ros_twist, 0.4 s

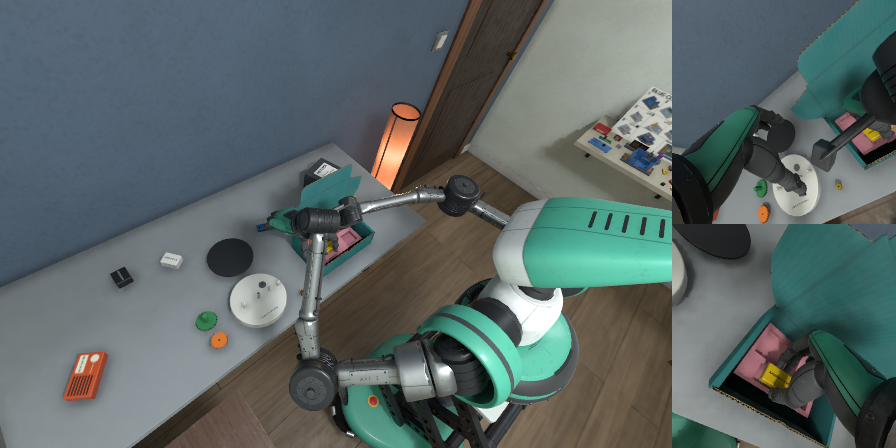R 524 148 66, -23 -12 -96, 97 7 -24, 26, tips 15 13 125, 22 54 123, 5 54 122, -10 40 66, -21 39 60. L 515 300 219, 0 0 -100, -100 0 0, 96, tips 15 12 123, 21 -106 124, 4 -106 125, -13 -107 122, -28 -104 102. Base. Camera 132 600 904, 40 -48 -78, -63 -77 15

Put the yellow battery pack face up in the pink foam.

right_twist: {linear: {x: 0.002, y: 0.001, z: -0.001}, angular: {x: 0.00, y: 0.00, z: 0.00}}
right_gripper: {position: 0.011}
right_thumb: {thumb_x: 0.000, thumb_y: 0.000, thumb_z: 0.000}
right_index: {index_x: 0.000, index_y: 0.000, index_z: 0.000}
right_middle: {middle_x: 0.000, middle_y: 0.000, middle_z: 0.000}
right_ring: {ring_x: 0.000, ring_y: 0.000, ring_z: 0.000}
right_little: {little_x: 0.000, little_y: 0.000, little_z: 0.000}
left_twist: {linear: {x: 0.000, y: 0.000, z: 0.000}, angular: {x: 0.00, y: 0.00, z: 0.00}}
left_gripper: {position: 0.096}
left_thumb: {thumb_x: 0.000, thumb_y: 0.000, thumb_z: 0.000}
left_index: {index_x: 0.000, index_y: 0.000, index_z: 0.000}
left_middle: {middle_x: 0.000, middle_y: 0.000, middle_z: 0.000}
left_ring: {ring_x: 0.000, ring_y: 0.000, ring_z: 0.000}
left_little: {little_x: 0.000, little_y: 0.000, little_z: 0.000}
cmd_vel: {linear: {x: 0.000, y: 0.000}, angular: {z: 0.000}}
